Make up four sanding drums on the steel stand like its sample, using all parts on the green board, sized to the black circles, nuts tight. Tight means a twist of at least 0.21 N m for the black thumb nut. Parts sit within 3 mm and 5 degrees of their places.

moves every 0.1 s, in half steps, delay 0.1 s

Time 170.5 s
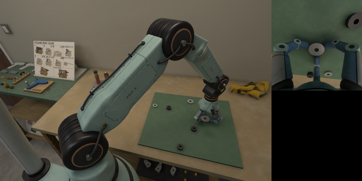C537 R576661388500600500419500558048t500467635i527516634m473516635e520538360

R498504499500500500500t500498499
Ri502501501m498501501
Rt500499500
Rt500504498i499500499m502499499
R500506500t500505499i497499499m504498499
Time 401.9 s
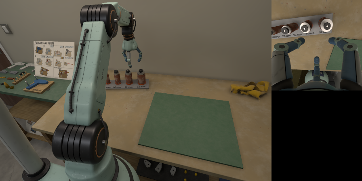C537 R482611471501600501574500433075t500455647i539522647m461523646e468529388

R465478476
R478486486
R490492494
hold
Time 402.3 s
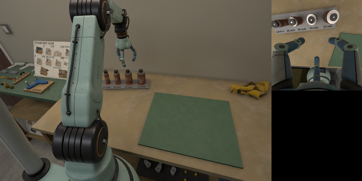C537 R475606466501600500574500433075t500455647i539522647m461523646e464521382

R500500500
hold
hold
hold
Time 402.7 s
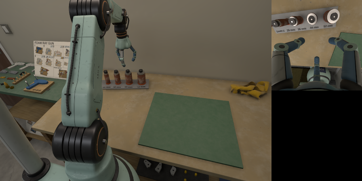C537 R475606466500600500574500433075t500455647i539522647m461523646e464521382

hold
hold
hold
hold
